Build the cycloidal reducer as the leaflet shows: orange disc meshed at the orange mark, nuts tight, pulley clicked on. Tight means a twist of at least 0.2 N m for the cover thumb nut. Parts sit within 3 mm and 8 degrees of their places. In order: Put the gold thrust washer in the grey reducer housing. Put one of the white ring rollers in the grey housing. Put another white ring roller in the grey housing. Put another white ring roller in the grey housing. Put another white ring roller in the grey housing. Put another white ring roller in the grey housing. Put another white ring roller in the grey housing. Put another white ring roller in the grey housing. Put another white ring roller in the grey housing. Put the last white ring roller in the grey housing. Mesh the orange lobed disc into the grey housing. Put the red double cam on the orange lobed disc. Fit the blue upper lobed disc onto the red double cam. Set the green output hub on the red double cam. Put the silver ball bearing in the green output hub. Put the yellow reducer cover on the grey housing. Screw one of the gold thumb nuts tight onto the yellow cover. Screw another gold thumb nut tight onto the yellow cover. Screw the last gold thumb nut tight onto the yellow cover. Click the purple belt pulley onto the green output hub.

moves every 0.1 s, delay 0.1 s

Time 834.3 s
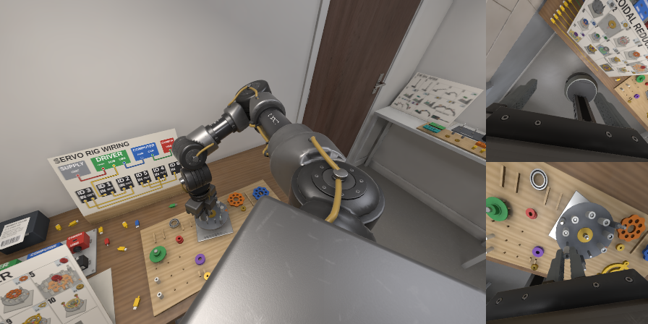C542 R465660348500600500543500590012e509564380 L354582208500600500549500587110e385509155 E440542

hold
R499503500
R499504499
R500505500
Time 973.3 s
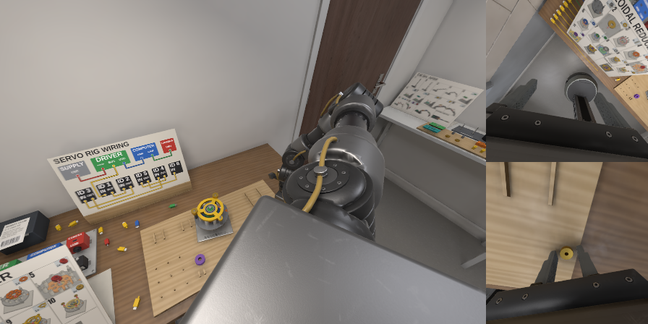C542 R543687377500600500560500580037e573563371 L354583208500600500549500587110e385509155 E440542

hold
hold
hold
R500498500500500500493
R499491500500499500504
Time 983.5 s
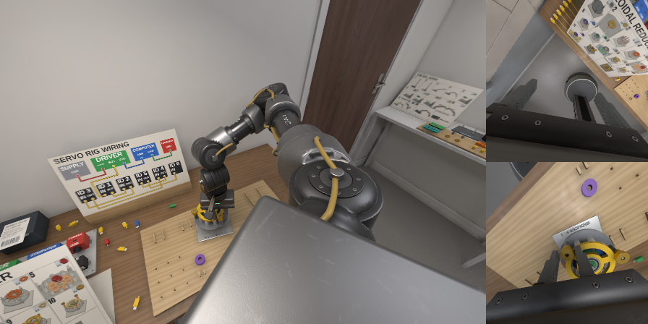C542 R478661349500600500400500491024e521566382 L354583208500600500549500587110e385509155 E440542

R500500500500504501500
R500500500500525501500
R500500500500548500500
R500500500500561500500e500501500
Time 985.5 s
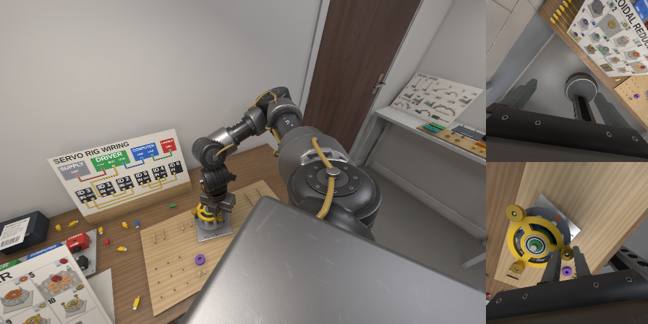C542 R478661349500600500585500448024e523568382 L354583208500600500549500587110e385509155 E440542

R500501499500563500500
R500501499500563500500e501500501
R500501499500563500500
R500501499500563500500
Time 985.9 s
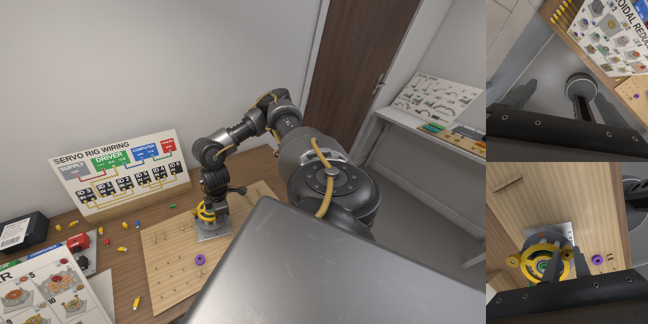C542 R478661349500600500514500401024e523569381 L354583208500600500549500587110e385509155 E440542

R500501499500560500500
R500501499500539500500
R500501500500516500500
hold
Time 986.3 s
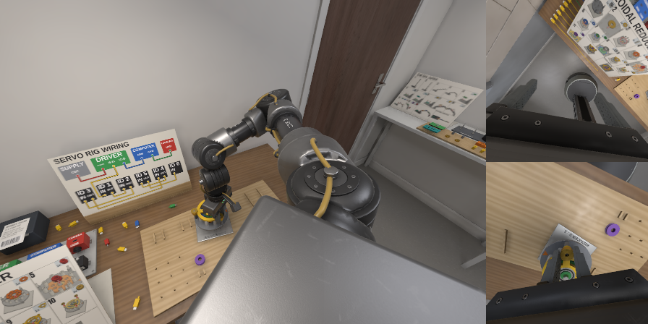C542 R478661349500600500449500414024e523570381 L354583208500600500549500587110e385509155 E440542

hold
hold
R500501500500500500514
R500501500500500500507
hold
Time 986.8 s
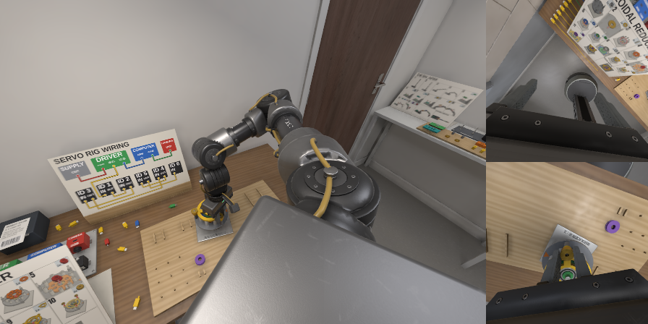C542 R478661349500600500448500415030e524570381 L354583208500600500549500587110e385509155 E440542

R500500500
R500499500500486500500e498497500
R500499500500463500500
R500500500500444500500
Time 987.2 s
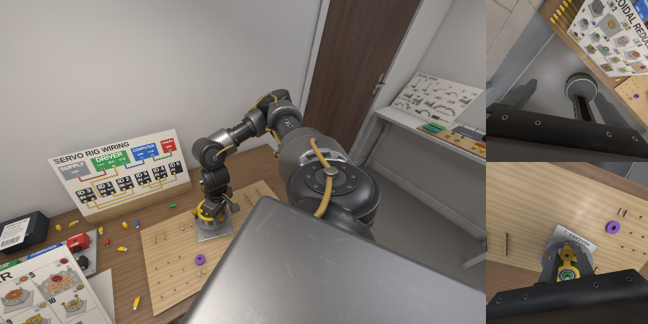C542 R478661349500600500460500409031e523569382 L354583208500600500549500587110e385509155 E440542

R501500499500438500500e499498500
R501500500500437500500
R500500500500436500500
R500500500500437500500
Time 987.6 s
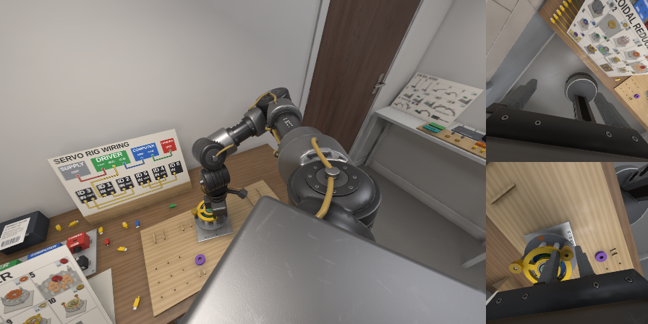C542 R478661349500600500543500410031e523569382 L354583208500600500549500587110e385509155 E440542

R500500500500436500500e498497500
R500500500500437500500
R500500500500437500500
R500500500500437500500
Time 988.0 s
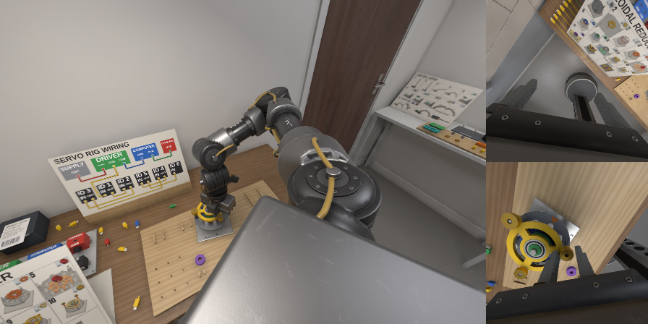C542 R478662349500600500597500477031e523568382 L354583208500600500549500587110e385509155 E440542

R500499500500436500500e499496501
R500499500500437500500
R500500500500437500500
R500500500500436500500
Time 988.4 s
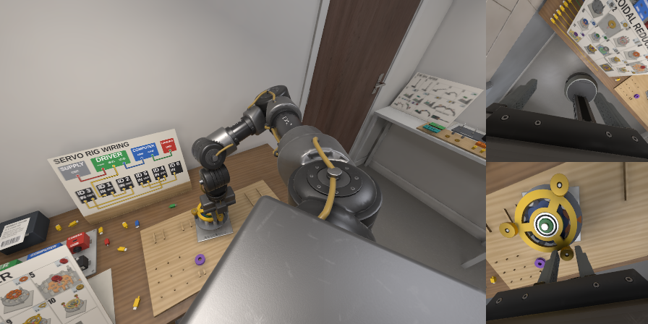C542 R478661349500600500579500561031e522567382 L354583208500600500549500587110e385509155 E440542

R500500500500437500500
R500500500500437500500e500497501
R500500500500437500500
R500500500500437500500
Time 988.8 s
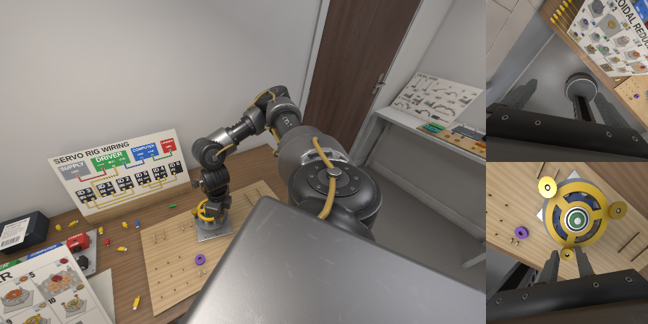C542 R478661349500600500503500600031e522567382 L354583208500600500549500587110e385509155 E440542

R501500499500436500500
R501500500500436500500e500498500
R500500500500436500500
R500500500499437500500
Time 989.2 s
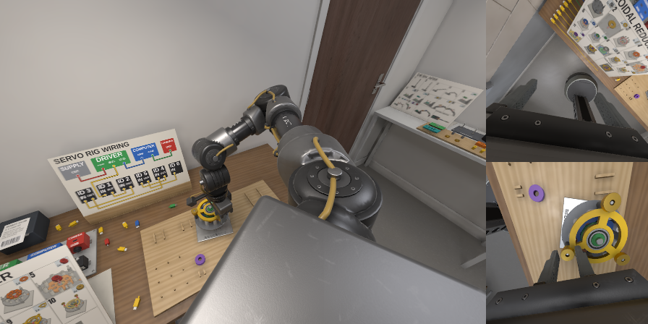C542 R478661349500600501424500565031e522567382 L354583208500600500549500587110e385509155 E440542

R500500500499436500500e500497500
R500500500500450500482
R500499500501473500500
hold
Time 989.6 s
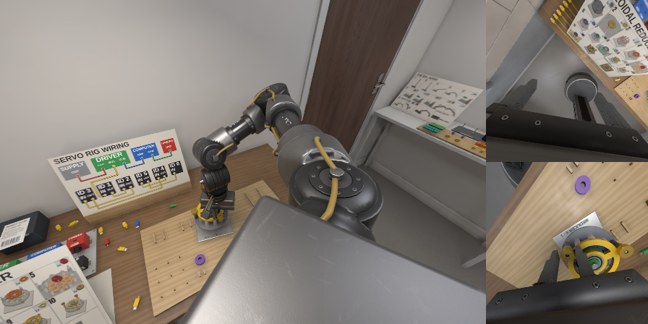C542 R478662349500600500400500494030e522566382 L354583208500600500549500587110e385509155 E440542

hold
hold
hold
R500500500500514500500
R500500500500537500500
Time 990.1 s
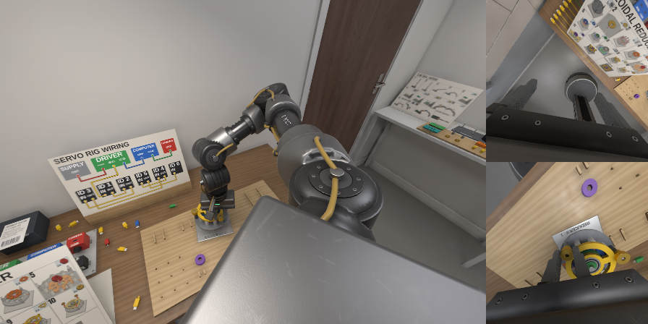C542 R478661349500600500400500492023e522566382 L354583208500600500549500587110e385509155 E440542

R500500500500556500500
R500500500500562500500e500501500
R500500500500563500500
R500500500500563500500
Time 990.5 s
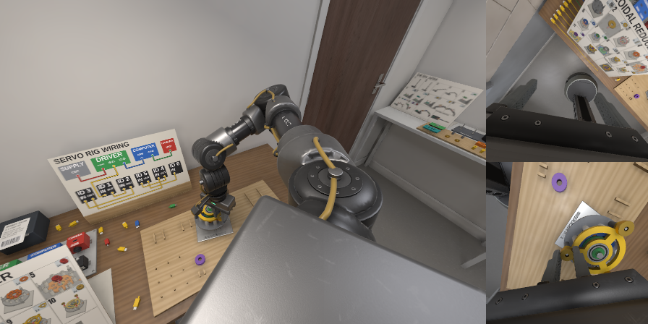C542 R478661349500600500422500563023e522567382 L354583208500600500549500587110e385509155 E440542

R500500500500563500500e501499501
R500500500500563500500
R500500500500564500500
R500500499500564501500
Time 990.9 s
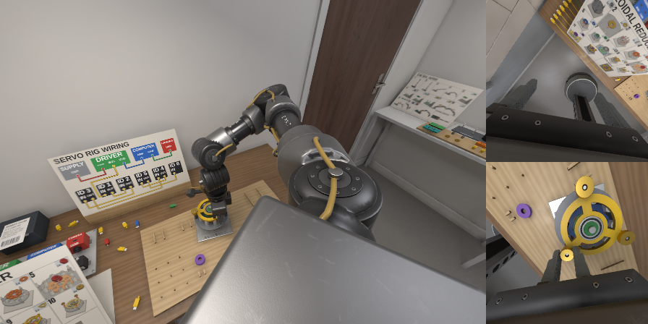C542 R478661349500600500499500600023e522567382 L354583208500600500549500587110e385509155 E440542

R500500499500564500500
R500500499500564500500e500501500
R500500499500564500500
R500500499500563500500
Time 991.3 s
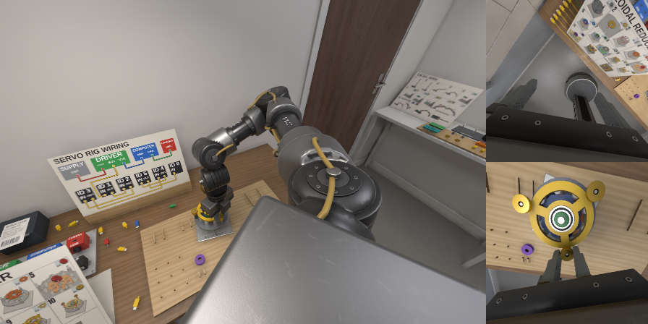C542 R478661349500600500584500554023e523568382 L354583208500600500549500587110e385509155 E440542

R500500499500564500500e500500500
R500500499500563500500
R500500499500564500500
R500500499500563500500
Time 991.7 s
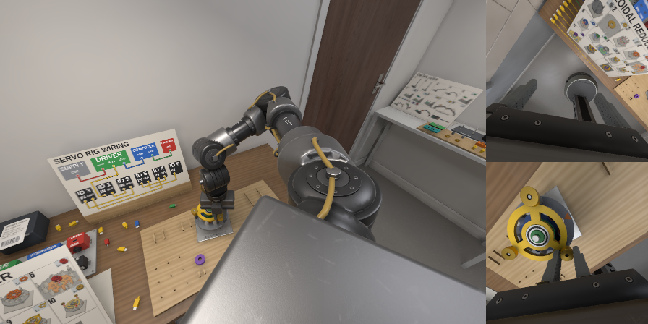C542 R478662349500600500598500479023e523569381 L354583208500600500549500587110e385509155 E440542

R500500499500563500500e500500500
R500500499500563500500
R500500499500564500500
R500500499500563500500
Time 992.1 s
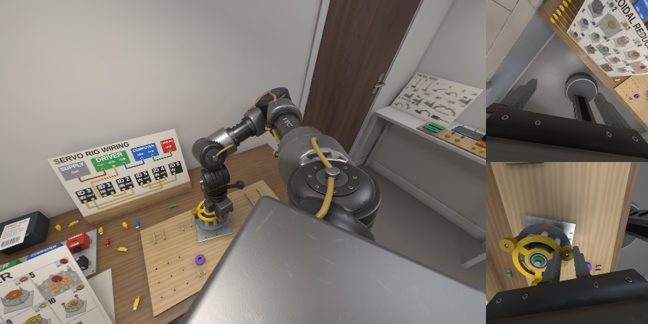C542 R478662349500600500546500411023e523569381 L354583208500600500549500587110e385509155 E440542

R500500499500564500500e500501500
R500500499500563500500
R500500500500551500500
R500500500500527500500
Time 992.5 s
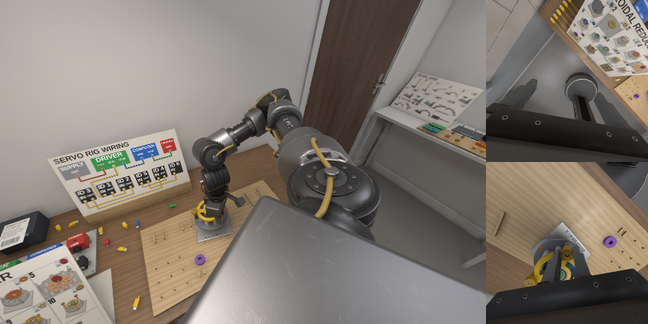C542 R478662349500600500455500411023e524570381 L354583208500600500549500587110e385509155 E440542

hold
hold
hold
R500500500500500500514
R500500500500500500508
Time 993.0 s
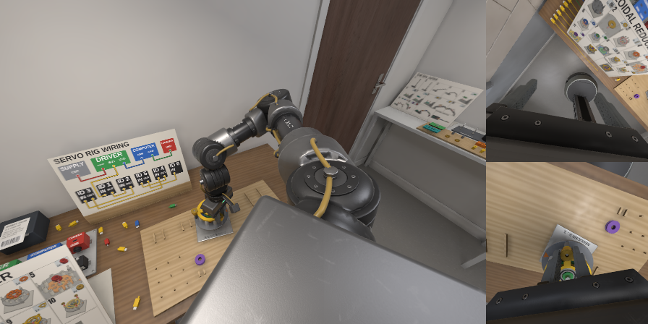C542 R478662349500600500448500414023e524570381 L354583208500600500549500587110e385509155 E440542

hold
hold
hold
hold
R500500500500487500500
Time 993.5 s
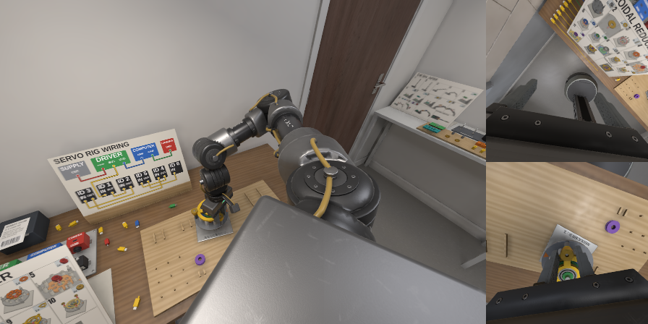C542 R478662349500600500448500414031e524570381 L354583208500600500549500587110e385509155 E440542

R500500500500463500500e497496500
R500500499500444500500
R500500499500437500500
R500500500500436500500
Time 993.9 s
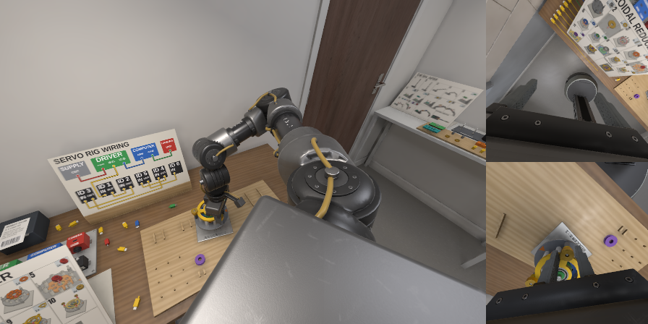C542 R478662349500600500511500401031e523569382 L354583208500600500549500587110e385509155 E440542

R500500500500436500500
R500500500500437500500e499497501
R500500500500437500500
R500499500500437500500
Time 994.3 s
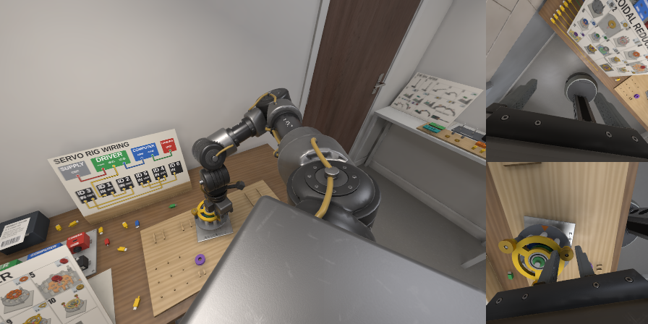C542 R478662349500600500584500446031e523568382 L354583208500600500549500587110e385509155 E440542

R500499500500437500500
R500500500500436501500e498497499
R500500500500437501500
R500500500500437500500
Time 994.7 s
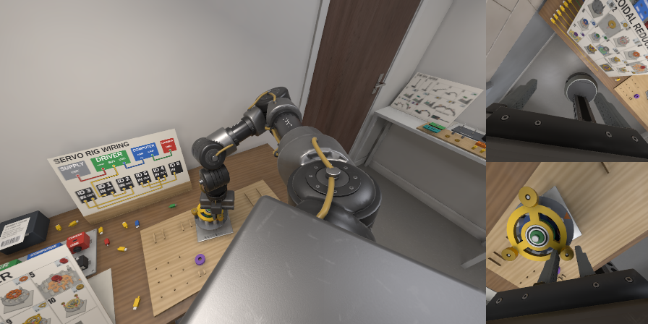C542 R478662349500600500598500521031e523568382 L354583208500600500549500587110e385509155 E440542

R500500500500437500500
R500500500500436500500
R501500500500436500500e499498500
R501500500500436500500
